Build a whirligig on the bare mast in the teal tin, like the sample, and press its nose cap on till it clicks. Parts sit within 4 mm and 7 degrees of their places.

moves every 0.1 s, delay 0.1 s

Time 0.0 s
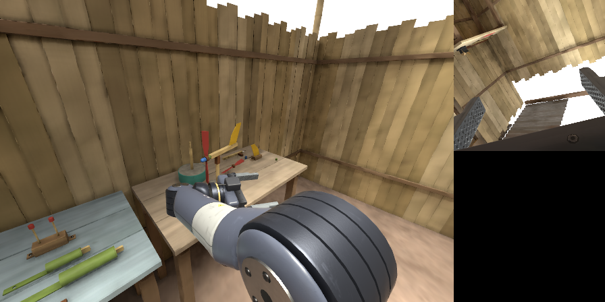C523 R530576356595507529472485595110e519537276 E473523

hold
R501499500
R501495500e500496500
R500490500e500490500
R500487500e500486501
R500483500e500482501
R501479500e500480500
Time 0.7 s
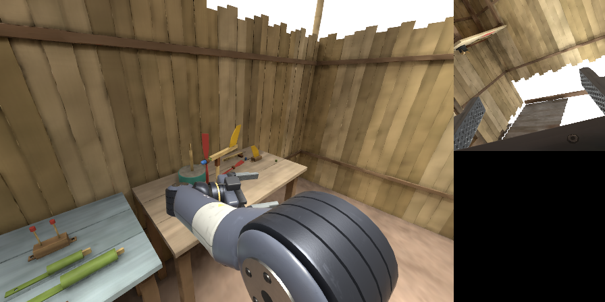C523 R530575356595507529472484595110e519537276 E473523

R501475500e501479499
R501476500e501480499
R500476500e501479499
R500479500e500479500
R501480500e500479500
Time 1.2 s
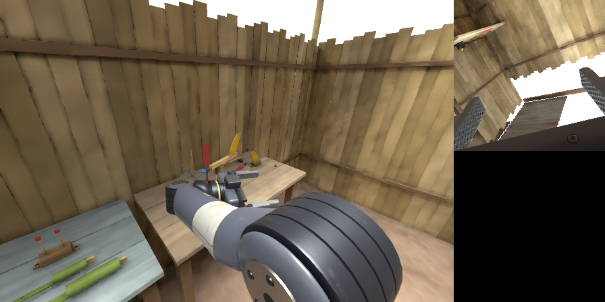C523 R530574356595507529472485595110e519537275 E473523

R501480500e500480500
R501480500e500480500
R500479500e500479500
R500479500e500479500
R500479500e500479500
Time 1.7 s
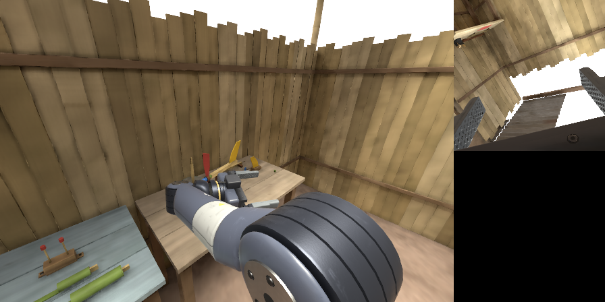C523 R530574356595507529472484595110e519537275 E473523

R501481500e500480500
R501479500e500480500
R501480500e500480500
R501481500e500480500
R500480500e500480500
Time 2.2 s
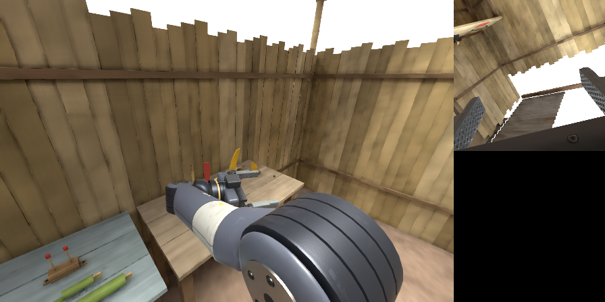C523 R530574356595507529472484595110e519537275 E473523

R500480500e500480500
R501481500e500480500
R501481500e500480500
R501480500e500480500
R500479500e500480500
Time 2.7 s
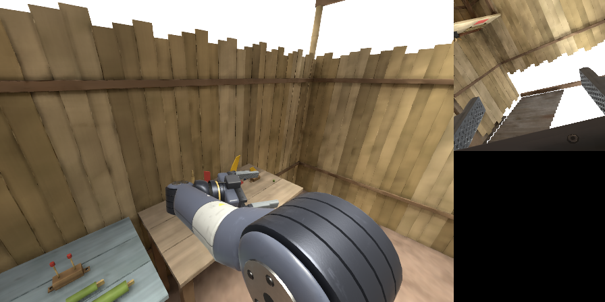C523 R530574356595507529472484595110e519537275 E473523

R500479500e500480500
R501480500e500480500
R501481500e500480500
R501481500e500480500
R500482500e499480501
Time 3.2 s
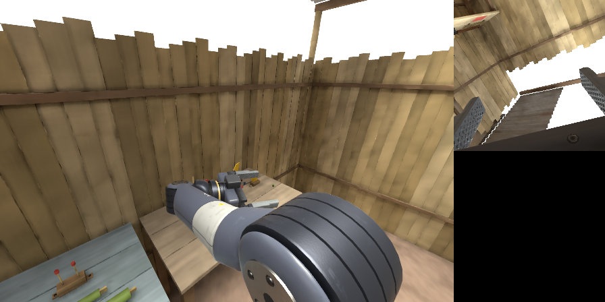C523 R530574356595507529472484595110e519537275 E473523

R500486500e498480502
R501490500e499486502
R501495500e500494500
hold
hold
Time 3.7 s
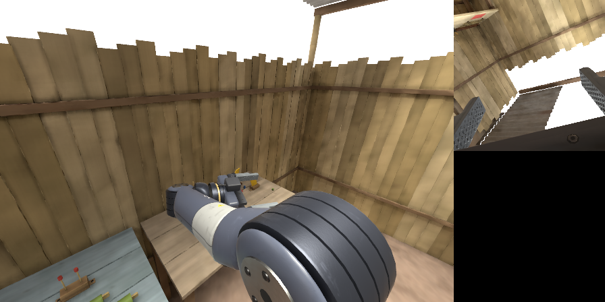C523 R530576356595507529472485595110e519537276 E473523

hold
hold
B501498500
B503494501
B507489503
B510484505
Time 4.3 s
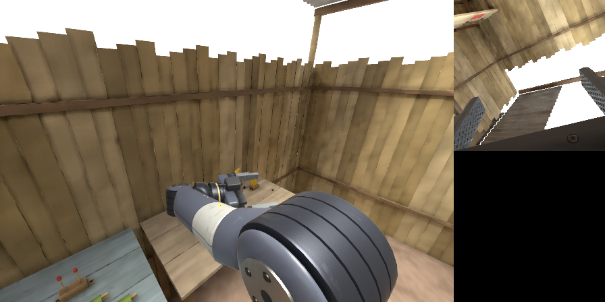C523 R530575356595507529472484595110e519537276 E473523

B514478506
B517472507
B520467508
B523463509
B525459510
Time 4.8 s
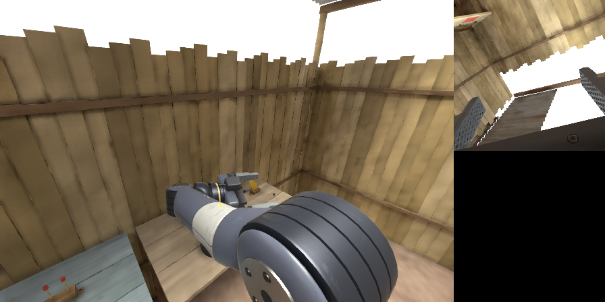C523 R530575356595507529472484595110e518537274 E473523

B527455511
B530451513
B533448514
B535445514
B535443514
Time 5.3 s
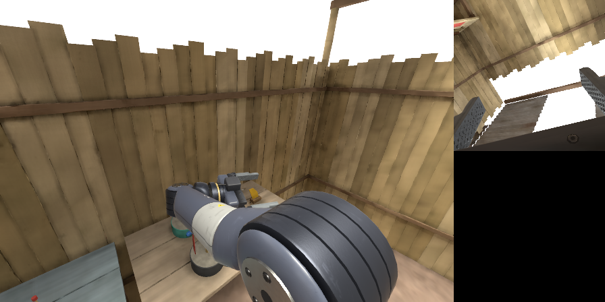C523 R530575356595507529472484595110e517537273 E473523

B536441515
B537440515
B539438516
B539438516
B539438516
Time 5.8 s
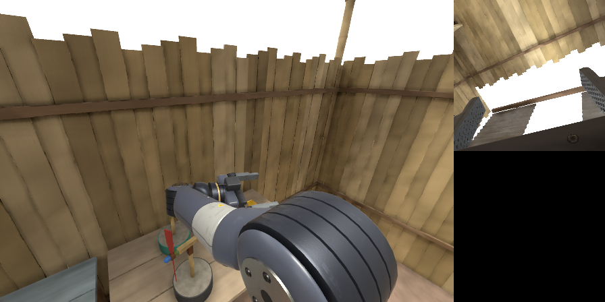C523 R530575357595507529472484595110e517537273 E473523

B537441515
B537440515
B536441515
B534444514
B533447513
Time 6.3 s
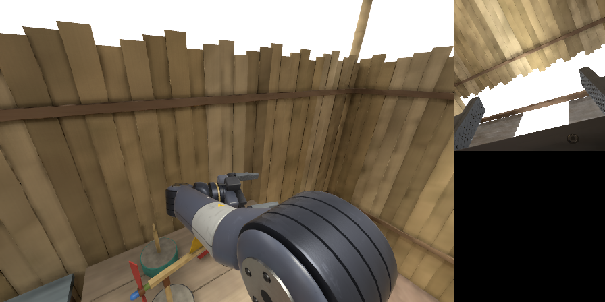C523 R530576356595507529472485595110e517537273 E473523

B531450513
B528455512
B526458511
B523462509
B520467508
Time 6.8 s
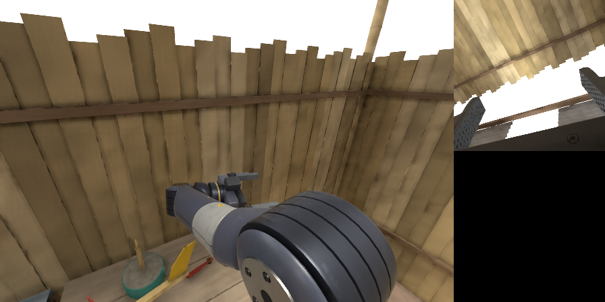C523 R530576356595507529472485595110e517537273 E473523

B518471507
B515477506
B511482505
B507488503
B504493502
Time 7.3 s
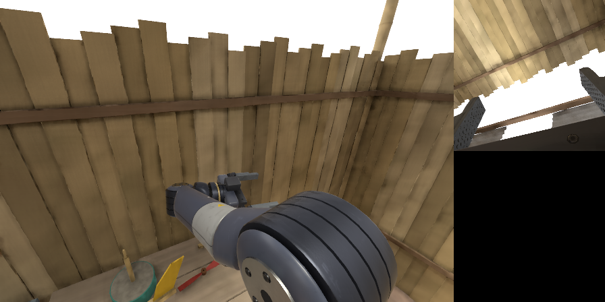C523 R530576356595507529472485595110e518537275 E473523

hold
hold
hold
E504507
E516529
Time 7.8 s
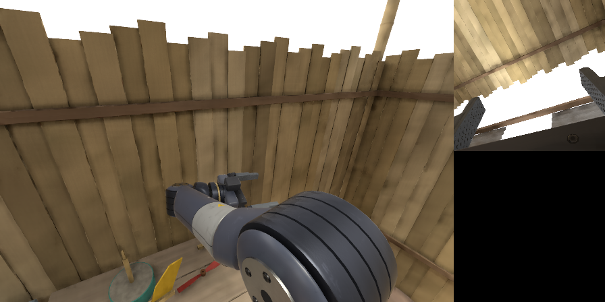C523 R530575356595507529472484595110e519537276 E473523

E532560
E546587
E552597
E545584
E530555
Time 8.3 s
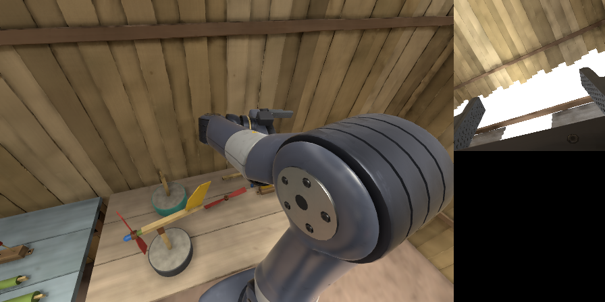C544 R555567350599507510491484598110e528529274 E484544

hold
hold
hold
hold
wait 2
R499508505505503501460
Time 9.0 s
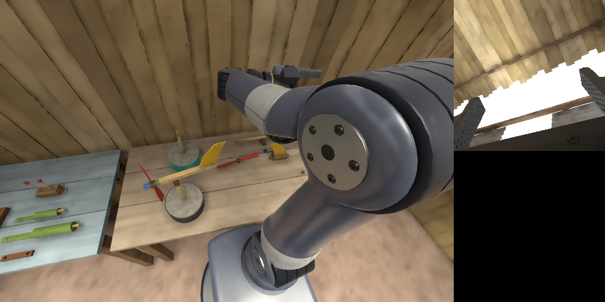C552 R564565348600507502499484599110e531526273 E488552

R498518511510506502460
R497524516514507503460
R497527518516508504465
R497528518516509504500
R496529518516509504500
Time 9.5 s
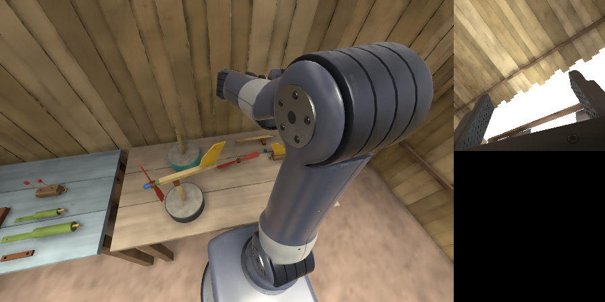C552 R563574354599512493510466593083e527528286 E488552

R496529518516508504500
R496528517516508503500
R496530518517509503500
R496530518517509504500
R496530518517509504500
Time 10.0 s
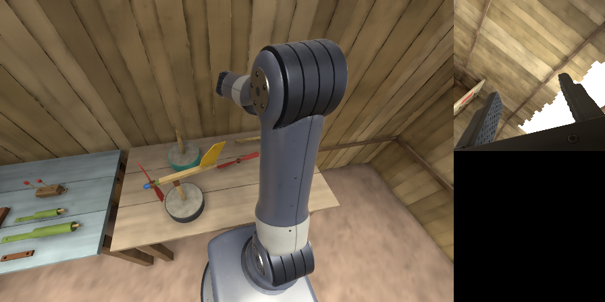C552 R561590364596522482528440575066e523534304 E488552

R496529518516508503500
R496529518516508503500
R496530518516509503500
R496530518516509503500
R495529518517508504500
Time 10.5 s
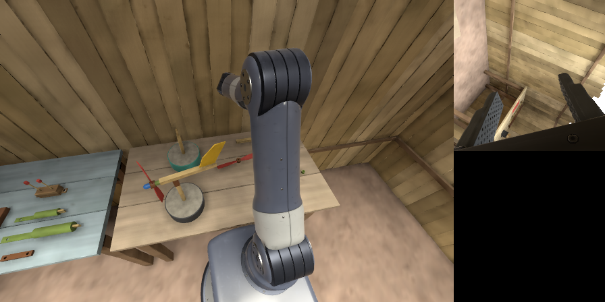C552 R558607374590534474543423547066e521542318 E488552

R495529518517508504500
R495529518516509503500
R495531519516509503500
R495530519516509503500
R495529519516509503500
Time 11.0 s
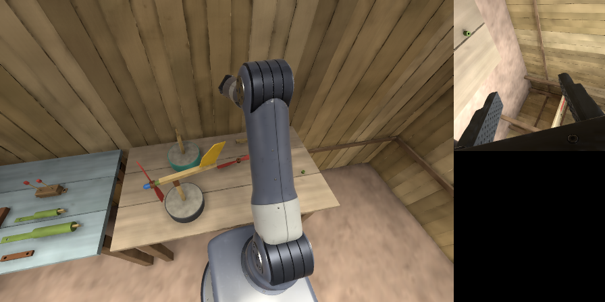C552 R555624384583547472552416513066e520552330 E488552

R495529519516509503500
R495529518516509503500
R495529518517509503500
R495529519517509503500
R495530520516509504500
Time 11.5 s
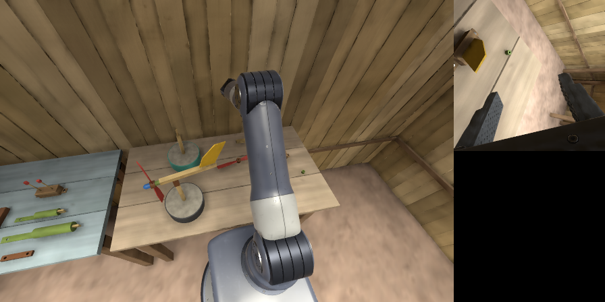C552 R552640395576560474555420477066e520561338 E488552

R495530521516509504500
R495529520517509503500
R495529520517510503500
R495529520516510503500
R496529520516509503500
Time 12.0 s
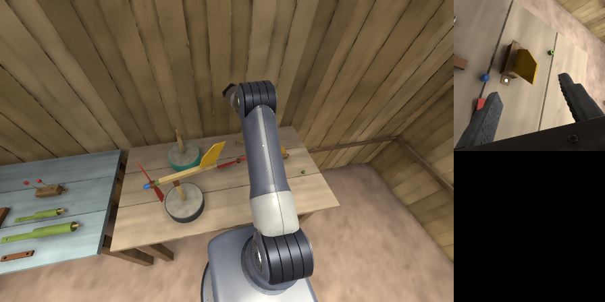C552 R549657407568571481552435444066e520572346 E488552

R496529521516509503500
R496529520516510504500
R496529520516510504500
R497529520516510503500
R498528520516510503500
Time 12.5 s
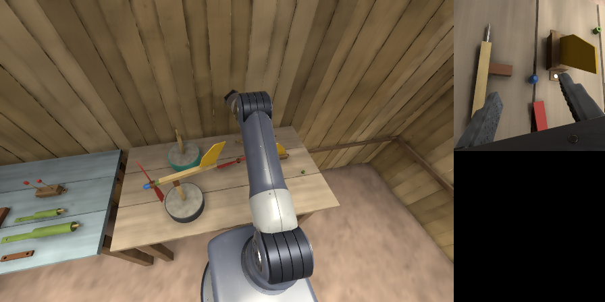C552 R547674418560579491542459419066e521583351 E488552

R499528519516510503500
R499529519516509503500
R501529518515509503500
R502527516514509503500
R503522512512507503500
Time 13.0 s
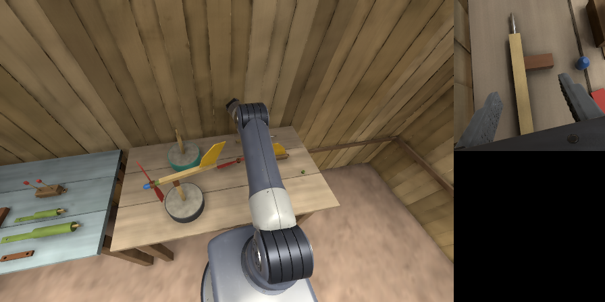C552 R546690429556583503526486404066e522596355 E488552

R504516508509505502500
R503508503
hold
R501500500500500500500
hold
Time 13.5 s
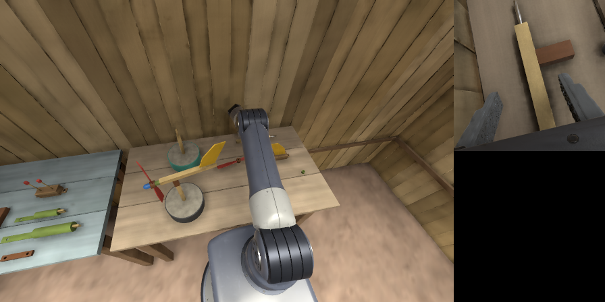C552 R547697433554584510518500402066e523601357 E488552

R501500499500500500483
R504505496
R506511494
R507512495
R506510498
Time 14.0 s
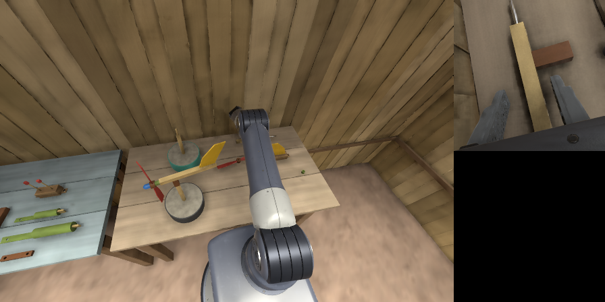C552 R549701432554584510518500402049e523602357 E488552

R504505499
hold
hold
R500499499500500500460
R500499499500500500460
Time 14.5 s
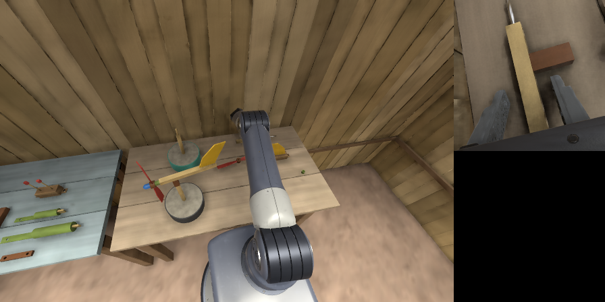C552 R550703431554584510518500402049e524603357 E488552

R500499499500500500460
R500499499500500500463
hold
hold
R500497499
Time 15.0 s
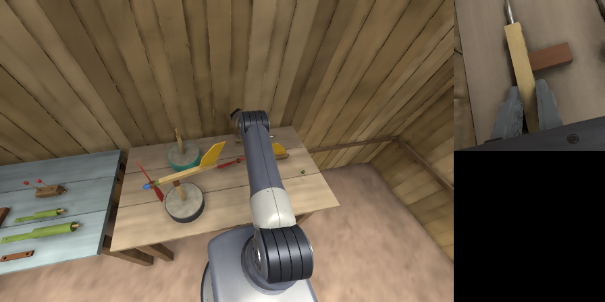C552 R550703431554584510518500402017e524603357 E488552

R500484499501500501500
R499468499502500502500
R495456497505499506500
R491450495508497509500
R489447493509497510500
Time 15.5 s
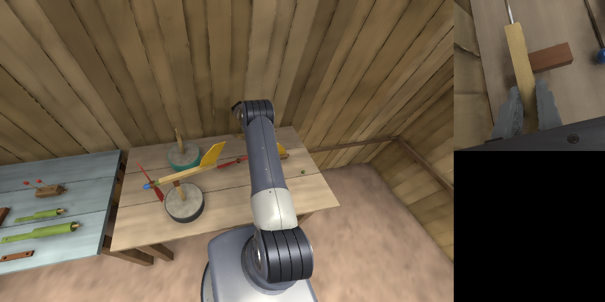C552 R548688431549586515519507402017e525591354 E488552

R488449492509497511500
R488449491510497511500
R488450490510497510500
R487448490510497510500
R487450489511497510500
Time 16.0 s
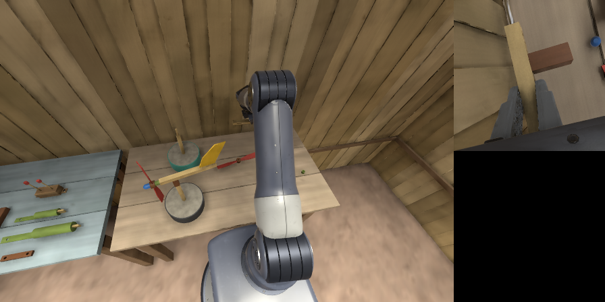C552 R541660427530589535522529407017e528561339 E488552

R487450488512497510500
R486449487512497510500
R486450487512497510500
R486450487512497509500
R487449487512497509500
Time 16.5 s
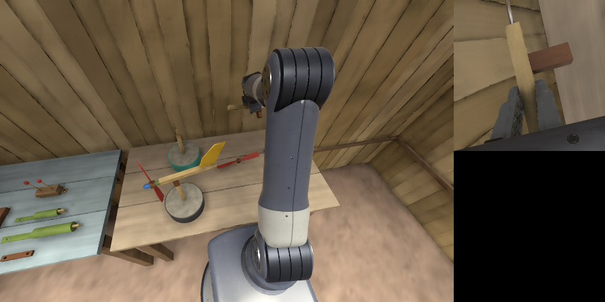C552 R533633421512582556519554418017e530541318 E488552

R486449486513498509500
R487452486513498508500
R488456487512498507500
R491465489509499506500
R493475492507499505500
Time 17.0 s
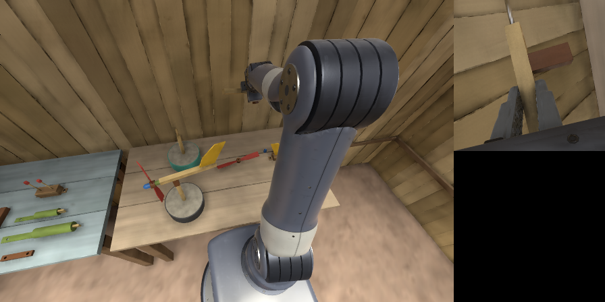C552 R526607414498567574512574433017e531530296 E488552

R496486496
hold
hold
hold
hold
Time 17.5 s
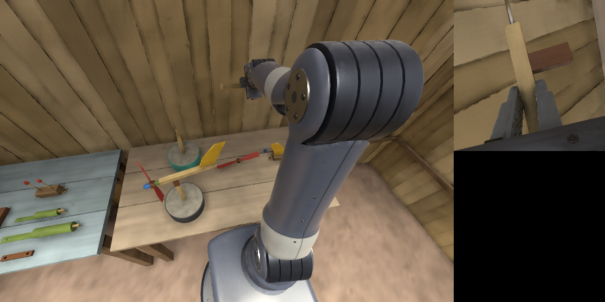C552 R525602412496564577510577437017e532529290 E488552

hold
hold
hold
R501499499
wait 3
B500502500
B499507500
B498516500
B497525500
B496533500
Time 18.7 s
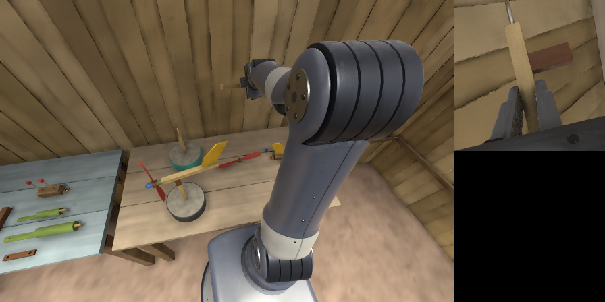C552 R525602412496564577510577437017e531529290 E488552

B495540500
B494548500
B494553500
B493558500
B493562500
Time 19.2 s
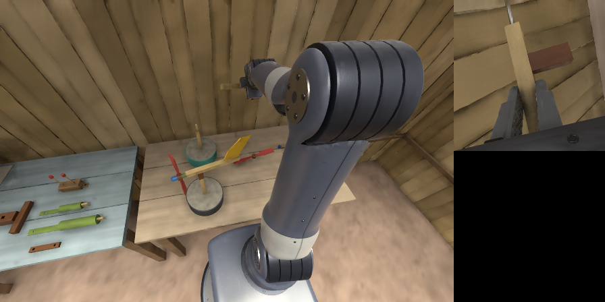C552 R525602412496564577510577437017e531529290 E488552

B492565500
B492567500
B491570500
B491569500
B492567500
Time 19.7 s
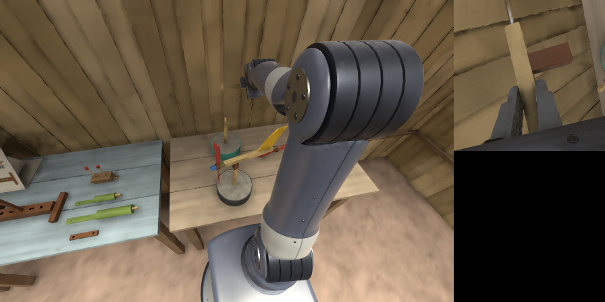C552 R525602412496564577510577437017e532529290 E488552

B492566500
B492564500
B493558501
B494554500
B494548500
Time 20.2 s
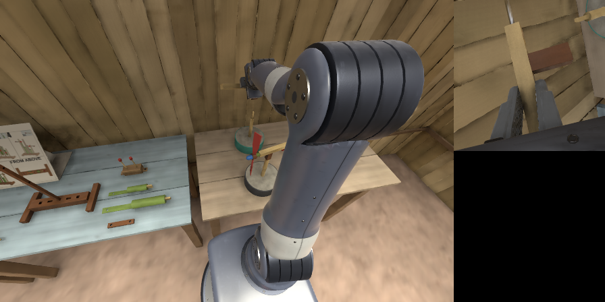C552 R525602412496564577510577437017e532529290 E488552

B495541500
B496533500
R503500501 B497526500
B498518500
B499509500
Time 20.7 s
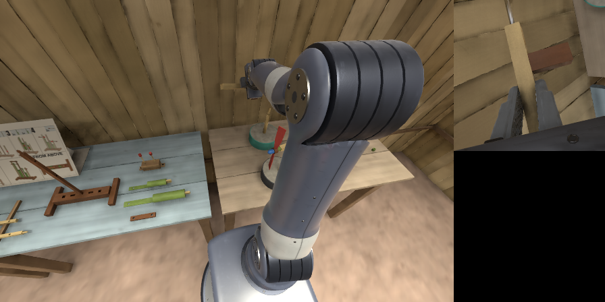C552 R525602412496564577510577437017e532529290 E488552

hold
hold
hold
hold
R509506506505502501500
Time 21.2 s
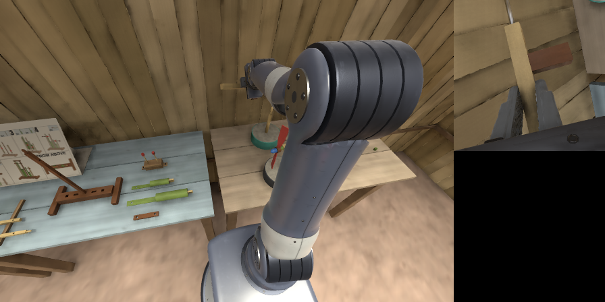C552 R525602412496564577510577437017e532529290 E488552

R518513514511504502500
R524517518515505502500
R524518519516506502500
R525518519516509501500
R525517518516511500500
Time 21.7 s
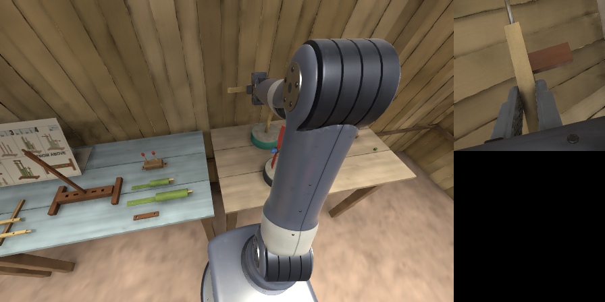C552 R534609420500548588504588452017e533531299 E488552

R525517515515512499500
R522516514515511499500
R521516513515512499500
R519515512515512498500
R517515510513512498500
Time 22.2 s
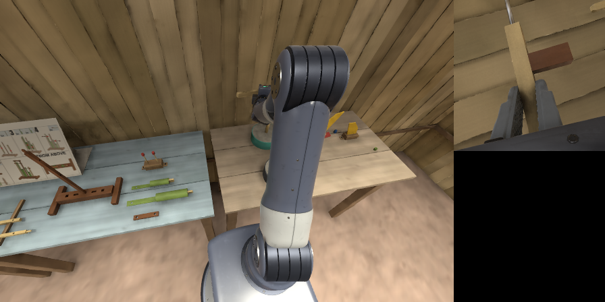C552 R546618428521521596498598479017e533540317 E488552

R515514508512511499500
R511513505510509499500
R507511503507507498500
R504505501504504499500
hold
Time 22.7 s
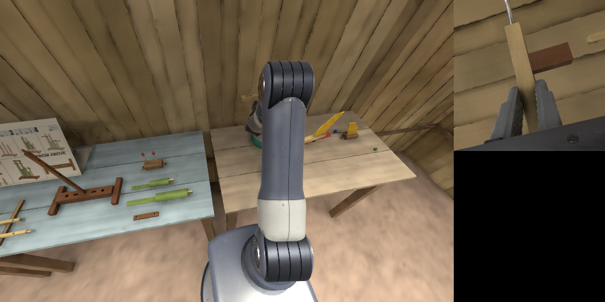C552 R553626432539501592500600499017e531553332 E488552

hold
hold
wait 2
R500499498
hold
hold
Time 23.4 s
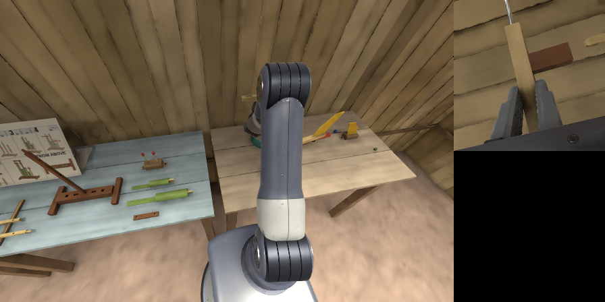C552 R554626432540500592500600500017e531554333 E488552

R500499499
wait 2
R501500499
R502502498500501500500
R503504497
R502505498500501500500
R502505498
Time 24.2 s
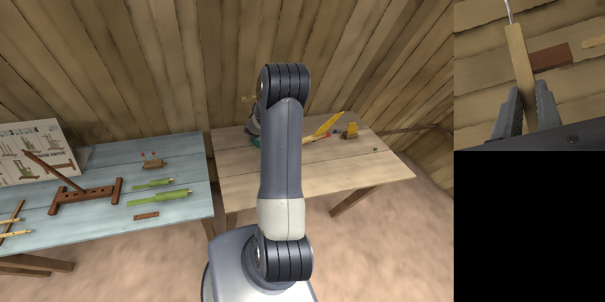C552 R554628431540500591500600500017e531554334 E488552

R501504499501501500500
R501504499
R500503499
R500502499
R500503499
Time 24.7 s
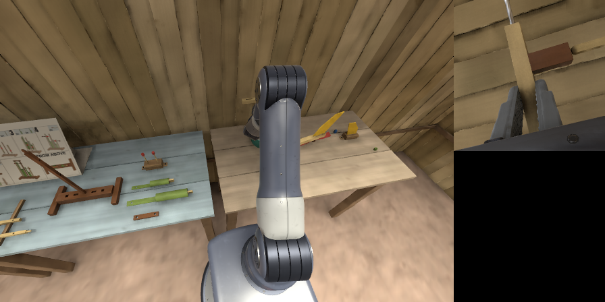C552 R554630431541500591500600500017e531556336 E488552

R501504499
R501505499
R501507499
R501499500499500501500
R499493499
